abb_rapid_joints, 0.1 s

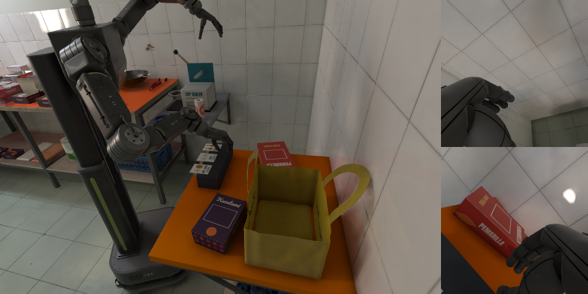R joints 23 46 -60 112 -12 -79 82, 484 -232 99, 23 -19 -95, 91 -29 28, 24, tips 12 21 104, 18 57 105, 4 57 105, -10 58 102, -23 60 92. L joints 135 45 -117 111 88 -68 65, 523 162 480, 0 0 -100, -100 0 0, 81, tips 13 10 103, 18 -89 104, 3 -90 105, -11 -90 102, -24 -88 86. Torso joints 882. Base. Camera 357 -1030 622, 12 84 -53, 98 -19 -8
T_ROB_R: MoveAbsJ [23.3,45.7,-60.5,112.3,-12.0,-79.3,82.1], vmax, fine, tool0;
T_ROB_R: g_MoveTo 23.8;
T_ROB_R: Set_thumb [12.2,21.0,104.2];
T_ROB_R: Set_index [17.5,57.2,105.3];
T_ROB_R: Set_middle [3.5,57.5,105.5];
T_ROB_R: Set_ring [-10.3,57.7,102.4];
T_ROB_R: Set_little [-23.4,60.1,91.6];
T_ROB_L: MoveAbsJ [135.2,44.7,-116.7,110.9,88.0,-68.4,65.2], vmax, fine, tool0;
T_ROB_L: g_MoveTo 80.6;
T_ROB_L: Set_thumb [12.6,10.3,103.3];
T_ROB_L: Set_index [17.7,-89.1,104.2];
T_ROB_L: Set_middle [3.3,-89.5,105.2];
T_ROB_L: Set_ring [-10.5,-90.1,102.1];
T_ROB_L: Set_little [-23.7,-87.9,85.7];
Set_torso [882.3];
Set_base [0.0,0.0,0.0];

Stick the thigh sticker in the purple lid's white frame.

T_ROB_R: MoveAbsJ [2.6,40.6,-47.0,119.8,-31.6,-83.1,77.5], vmax, fine, tool0;
T_ROB_R: g_MoveTo 24.4;
T_ROB_R: Set_thumb [12.2,20.5,104.2];
T_ROB_R: Set_index [17.5,57.5,105.4];
T_ROB_R: Set_middle [3.6,57.6,105.9];
T_ROB_R: Set_ring [-10.3,57.6,102.4];
T_ROB_R: Set_little [-23.3,60.0,91.6];
T_ROB_L: MoveAbsJ [135.3,44.8,-116.7,111.0,88.0,-68.5,65.3], vmax, fine, tool0;
Set_base [0.0,0.1,0.0];
